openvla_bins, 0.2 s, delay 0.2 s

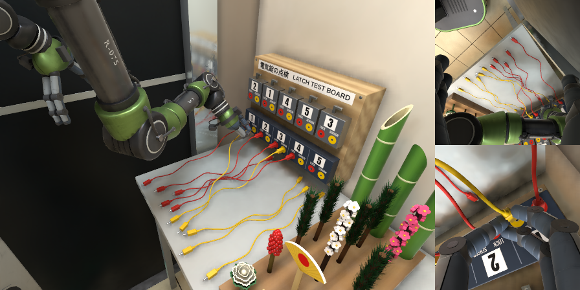R 107 -54 913, 60 34 73, -24 -79 57, 0, tips 0 -8 144, 12 12 147, -12 -2 142. L -344 -110 618, 21 75 62, 21 -66 72, 126, tips 0 75 145, 12 -74 147, -12 -74 147. Base. Camera 1370, 0 -83 -56

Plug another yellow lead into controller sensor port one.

131 128 130 128 128 128 0 128 128 128 128 128 128 128 128 128 128 128 128 128 128 128 255 128 128 128 128 128 128 128 128 128 128 128 128
